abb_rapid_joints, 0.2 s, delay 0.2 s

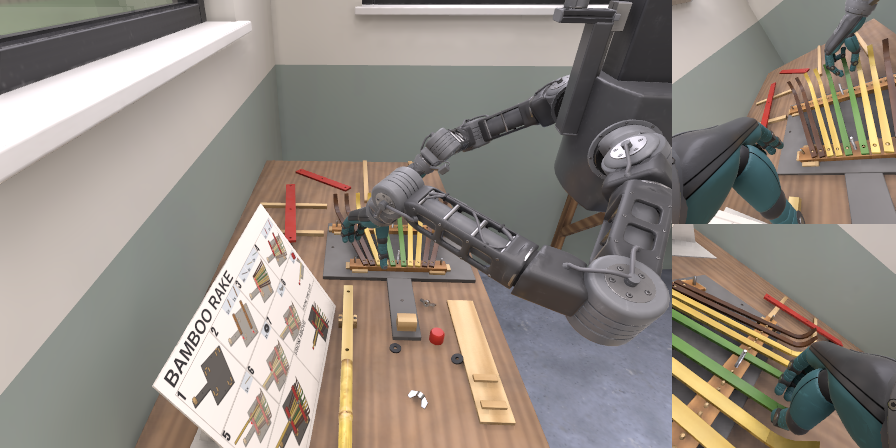R joints 49 32 -65 119 25 -90 63, 483 -45 39, 0 0 -100, 99 12 0, 17, tips 15 31 124, 23 62 125, 7 63 125, -10 40 65. L joints 46 68 -41 106 90 -66 -21, 529 303 121, 0 0 -100, -65 76 0, 96, tips 15 12 123, 21 -106 124, 4 -106 125, -13 -107 122. Torso joints 277. Base. Camera 447 1032 650, 18 -83 -54, -98 -21 0
T_ROB_R: MoveAbsJ [48.5,32.1,-65.4,118.9,25.1,-89.6,63.1], vmax, fine, tool0;
T_ROB_R: g_MoveTo 17.0;
T_ROB_R: Set_thumb [14.8,30.7,124.3];
T_ROB_R: Set_index [23.2,62.3,125.0];
T_ROB_R: Set_middle [6.7,63.1,125.5];
T_ROB_R: Set_ring [-10.2,40.2,65.4];
T_ROB_L: MoveAbsJ [46.0,67.8,-41.1,106.0,89.8,-65.8,-21.1], vmax, fine, tool0;
T_ROB_L: g_MoveTo 96.0;
T_ROB_L: Set_thumb [15.1,12.0,123.1];
T_ROB_L: Set_index [21.1,-105.7,124.2];
T_ROB_L: Set_middle [4.0,-106.2,125.3];
T_ROB_L: Set_ring [-12.5,-106.9,121.5];
Set_torso [276.7];
Set_base [0.0,0.0,0.0];

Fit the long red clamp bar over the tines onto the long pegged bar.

T_ROB_R: MoveAbsJ [49.2,31.9,-64.7,119.3,26.0,-90.6,62.8], vmax, fine, tool0;
T_ROB_R: g_MoveTo 17.3;
T_ROB_R: Set_thumb [15.0,30.5,124.3];
T_ROB_R: Set_index [23.0,61.7,124.9];
T_ROB_R: Set_middle [6.7,63.2,125.5];
T_ROB_R: Set_ring [-10.2,40.2,66.4];
